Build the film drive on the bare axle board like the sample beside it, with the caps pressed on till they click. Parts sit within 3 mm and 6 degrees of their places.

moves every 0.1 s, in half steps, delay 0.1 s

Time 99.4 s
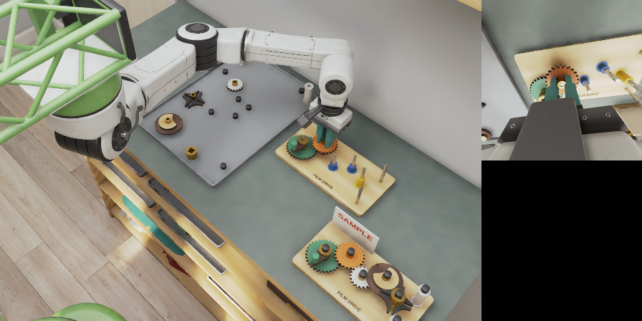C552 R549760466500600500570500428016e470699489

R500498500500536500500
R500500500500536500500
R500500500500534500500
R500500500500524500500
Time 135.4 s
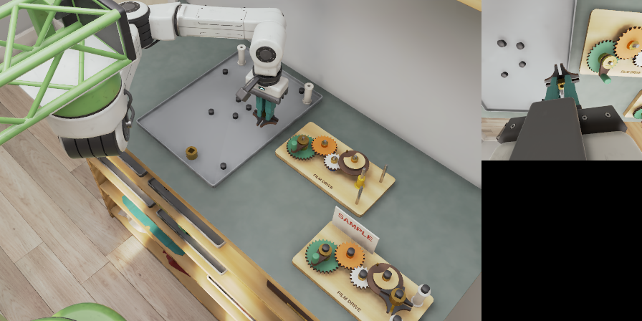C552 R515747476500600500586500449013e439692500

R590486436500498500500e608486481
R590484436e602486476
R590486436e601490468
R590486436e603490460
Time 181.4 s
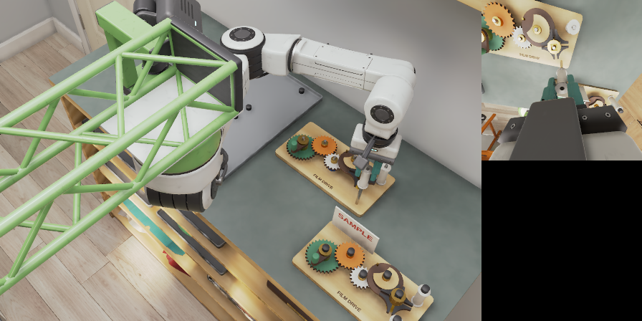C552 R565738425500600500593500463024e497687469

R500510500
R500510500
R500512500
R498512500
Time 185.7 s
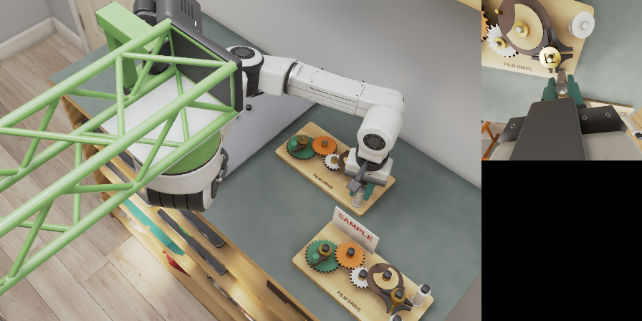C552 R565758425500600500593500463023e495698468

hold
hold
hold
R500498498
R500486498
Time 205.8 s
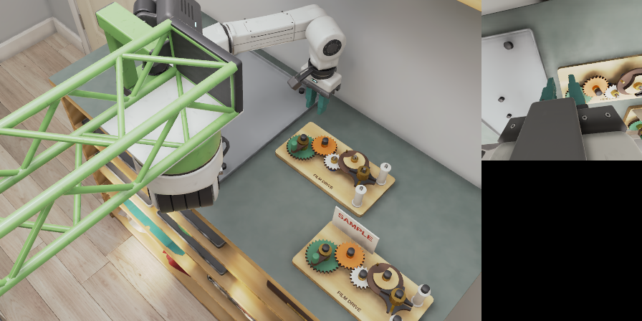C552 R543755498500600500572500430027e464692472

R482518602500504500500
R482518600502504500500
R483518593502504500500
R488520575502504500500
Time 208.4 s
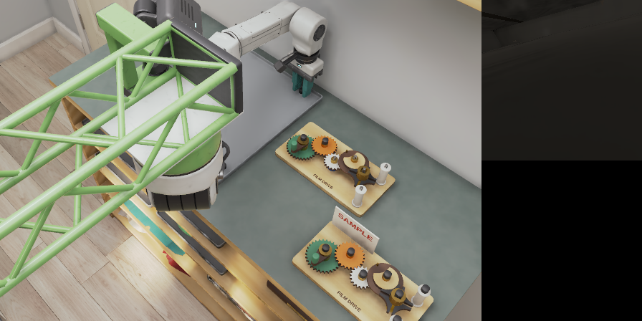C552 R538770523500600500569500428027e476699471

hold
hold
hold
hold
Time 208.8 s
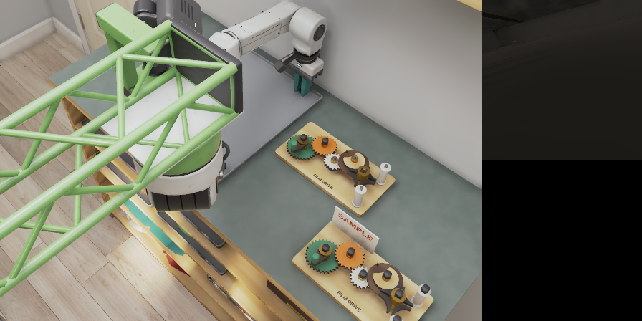C552 R538770523500600500569500428015e476699471

R500492498e496490501
R501480494500502498500e491486505
R505466480500506498500e481480505
R510456455500512500500e469480504
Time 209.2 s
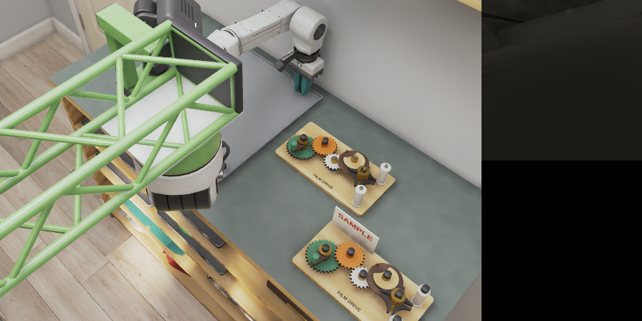C552 R539768522500600500568500427015e473696472

R514454429500518502500
R518462412498522500500
R520472402498524500500
R522476398498524500500e482490501
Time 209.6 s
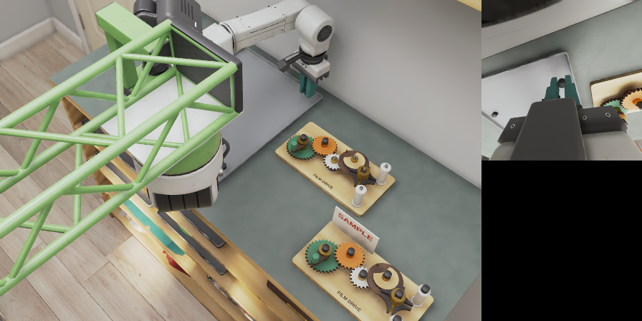C552 R542760507500600500558500419015e466694472

R523476396500526500500
R520478398498526500500
R520478398498526500500
R522478398498526502500
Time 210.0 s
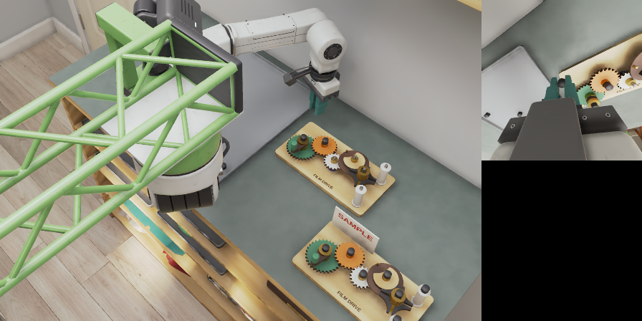C552 R546755486500600500542500409015e465692472

R525478396500526502500e520490503
R522480398500524500500e524486503
R520486402498524500500
R518498412498522500500
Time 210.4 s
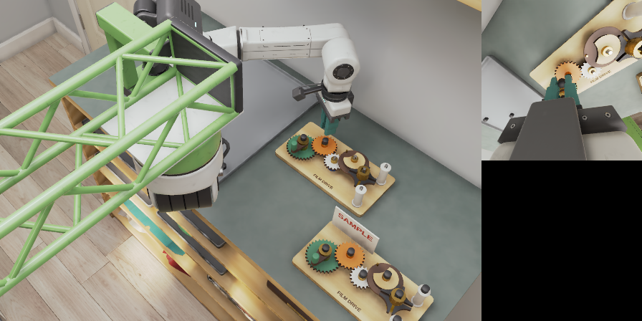C552 R551751464500600501525501403015e470691473

R516512431500516500500
R509522461500510500500
R504520484
hold
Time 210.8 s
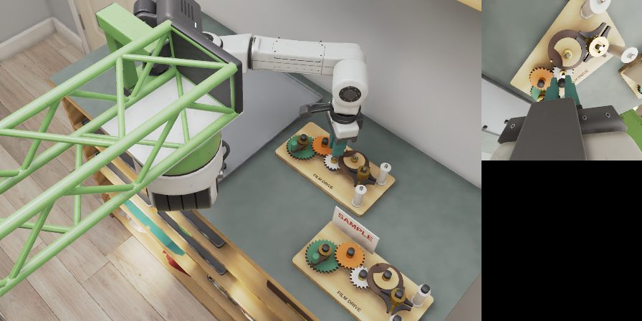C552 R554754453500600500515500401015e474693472

hold
hold
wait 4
R500502498
R498506498
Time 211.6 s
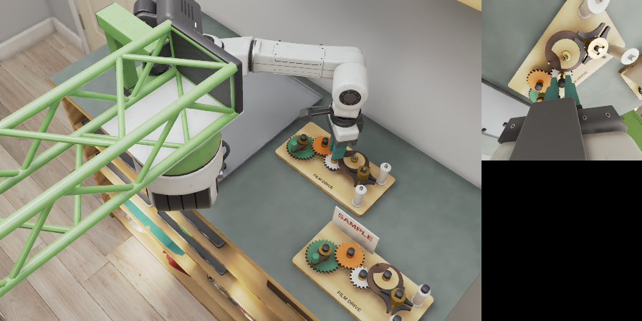C552 R554754452500600500515500401015e474694472

R498510500
R498512500
R500512500
R500510500
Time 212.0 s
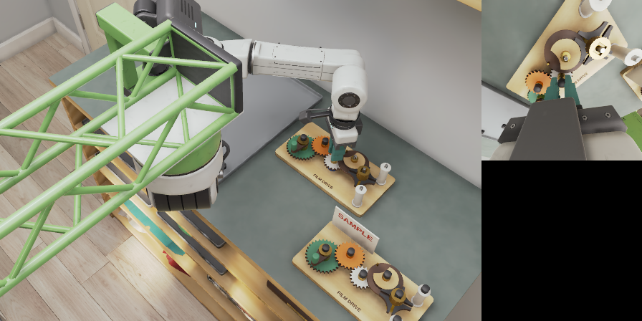C552 R553757452500600500515500401015e473695472

R500510500
R500510500
R500508500
R500506500
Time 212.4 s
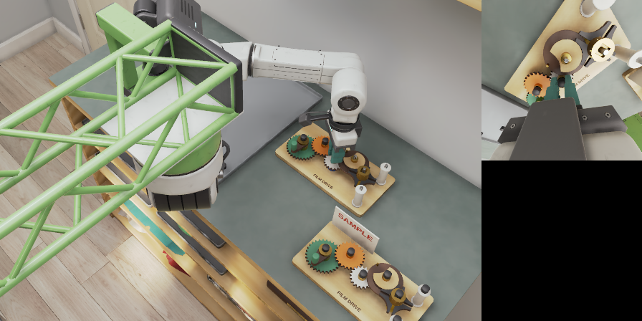C552 R553759452500600500515500401015e473696472

hold
R500500500
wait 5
R500500500500500500512
hold
hold
hold
hold
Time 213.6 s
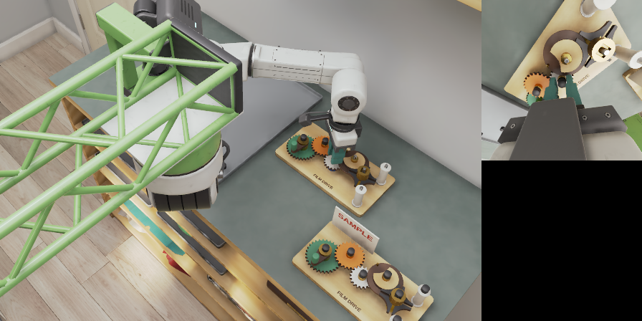C552 R553759452500600500515500401027e473696472

hold
hold
R498490500
R496478499500502500500
R482462499500504500500
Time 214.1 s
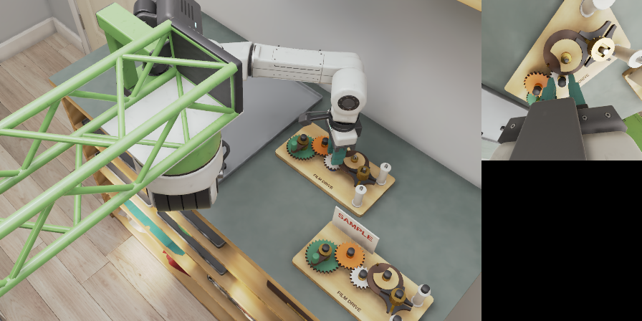C552 R553757452500600500515500401027e473696472

R460452500500508500500
R433456503500514500500
R413470504500518500500
R398484504500522500500e394484489
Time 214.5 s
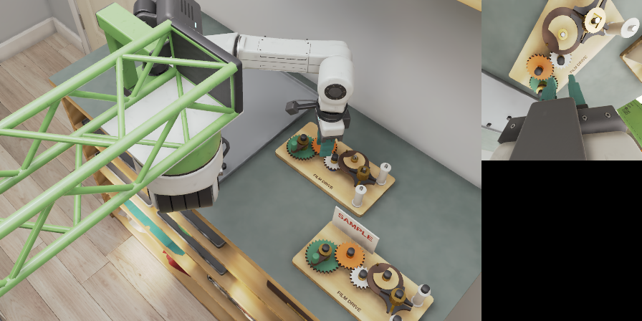C552 R541749453500600500506500400027e460691472

R393496503500524500500e390486481
R391502503500524502500
R391506503500522502500
R390506505500522500500e384510449
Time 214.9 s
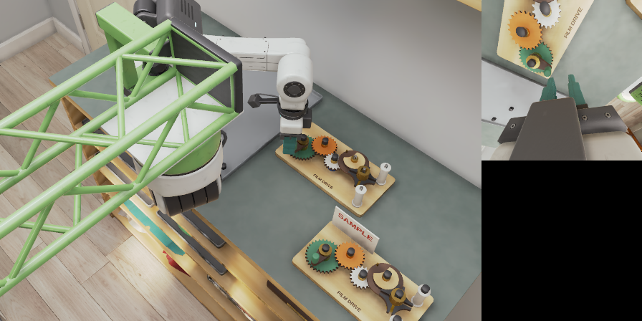C552 R518749454500600500489500401027e437689466

R390508505500524500500
R391512503500524502500
R393516503500522502500
R403528503500520500500
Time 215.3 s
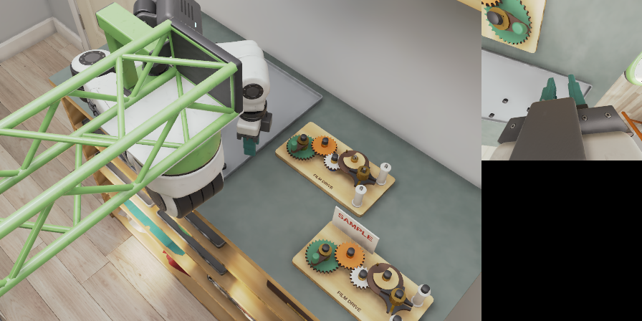C552 R495751454500600500472500404027e413690452

R417542503500518500500
R443546502498512502500
R469538502500506502500
R490524501500502500500
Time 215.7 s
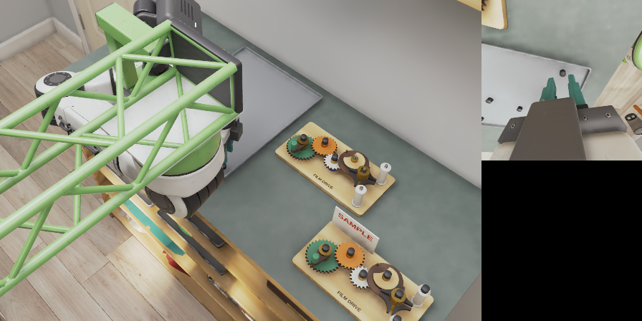C552 R483760455500600500464500407027e402693441

R498510500
R500502500
hold
hold
R500508500
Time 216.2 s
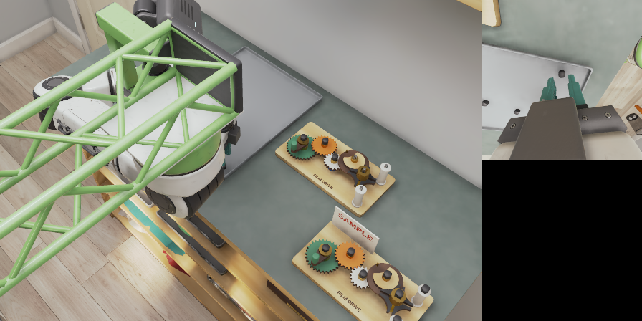C552 R482761455500600500463500407027e401694441

R500518498
R500532498
R500540500
R502536500
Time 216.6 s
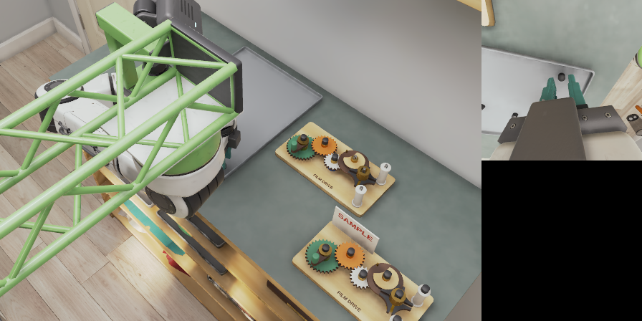C552 R482768455500600500463500407027e402697440

R500524500
hold
R500502500
hold
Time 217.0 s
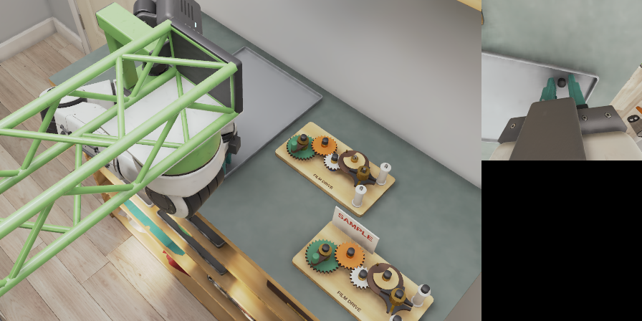C552 R482770455500600500463500407027e402699440

hold
hold
R500500500500500500473
hold
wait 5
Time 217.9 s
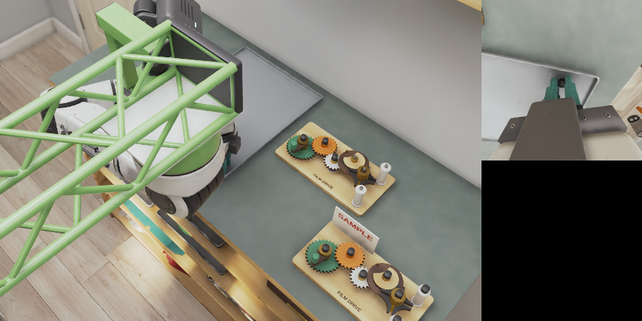C552 R482771455500600500463500407015e402699440

hold
R502492498
R502478498
R512458500500496500500
R526440500500490500500
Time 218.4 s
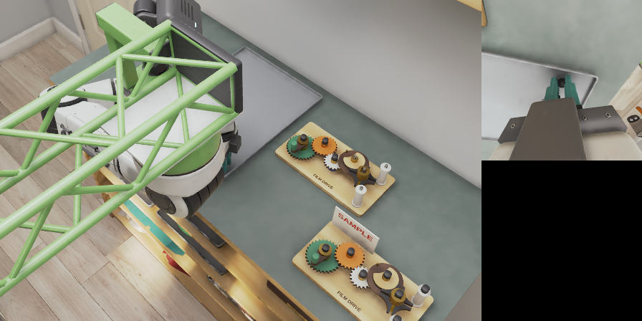C552 R483766455500600500464500407015e402697441

R549432497500484500500
R571436496500476500500e566480566
R590448494500470500500
R602462494500466500500
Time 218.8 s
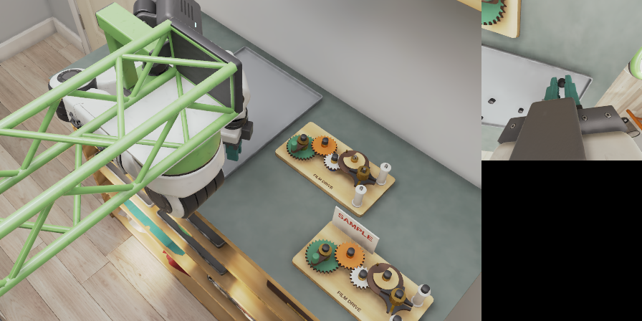C552 R494754454500600500477500403015e414693453

R608472493500466500500
R610480493500464500500
R610486493500464500500
R610488493500462500500e617500543
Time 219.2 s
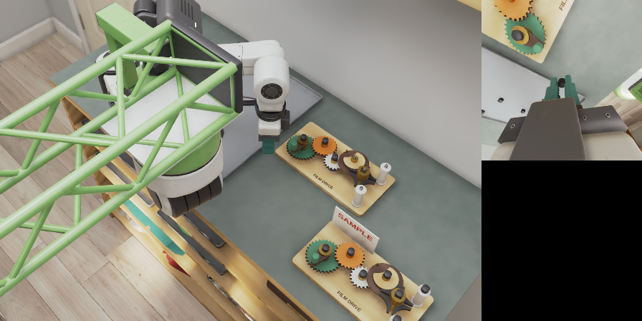C552 R517749453500600500502500400015e439695466

R610490493500462500500
R612490493500462498500
R612490493500464498500
R610490493500464500500
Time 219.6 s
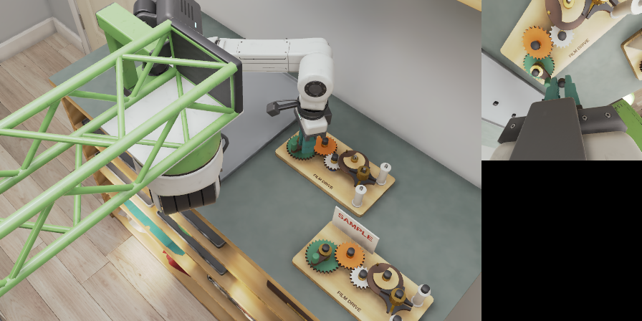C552 R540747452500600500529500404015e464695472

R606498495502464500500
R600508494502466498500e594500495
R577518495500474498500
R545526498500486498500
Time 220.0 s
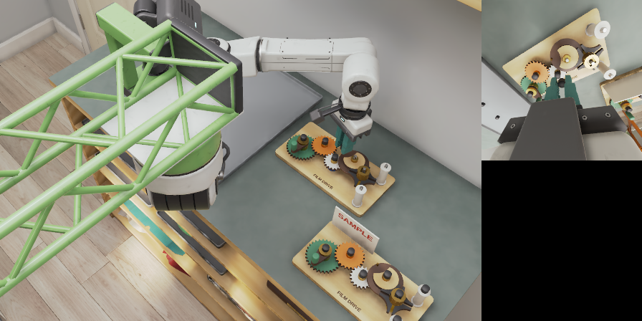C552 R562747450500600500552500414015e484696471

R518524501500494498500
hold
R500502500
hold
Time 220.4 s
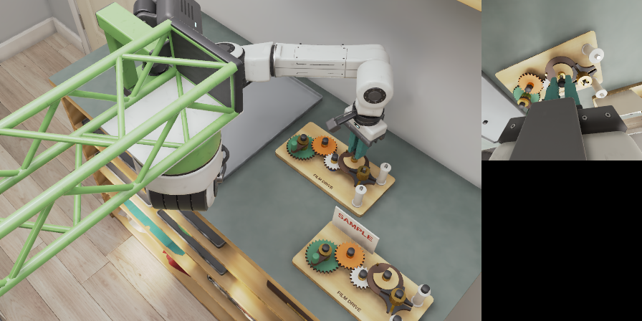C552 R566751450500600500555500417015e486698470

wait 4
R500502500
R500506500
R498510500
R498512500
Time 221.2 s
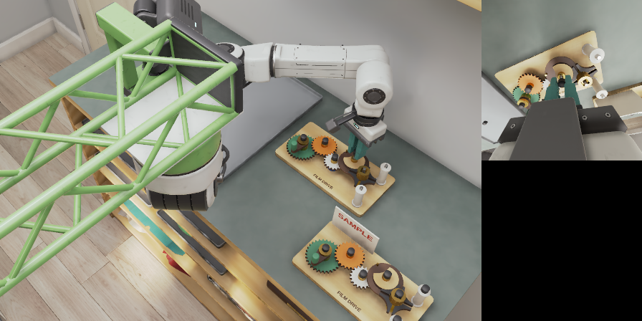C552 R566752450500600500555500417015e485698470

R498512500
R500512500
R500510500
R500510500
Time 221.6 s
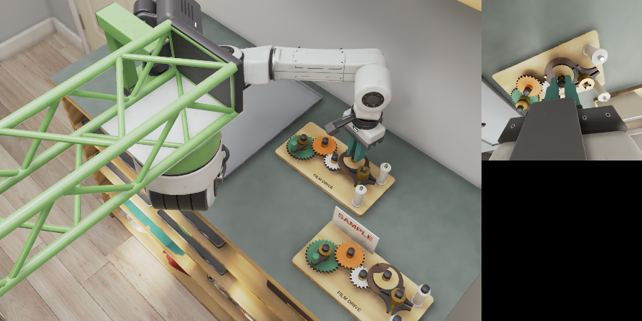C552 R565754450500600500555500417015e485700470

R498508500
hold
R500500500
hold
